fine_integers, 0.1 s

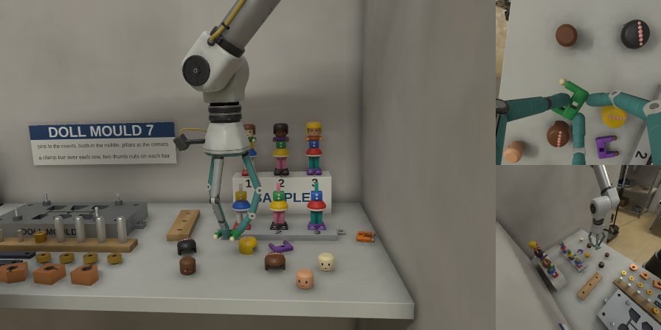R 190 -452 73, -1 0 -100, 83 -55 0, 20, tips 0 -17 200, 14 9 199, -12 8 200. Base. Camera -541 -339 344, 96 -20 -20, -21 -98 -3
19011,-45231,7259,-27653,-14886,118,1989,0,-1744,19978,1443,902,19905,-1220,797,19955,0,0,0

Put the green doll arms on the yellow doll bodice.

26309,-47582,11254,-25711,-18033,114,510,0,-1405,19899,1285,758,19843,-925,405,19854,-2,8,0
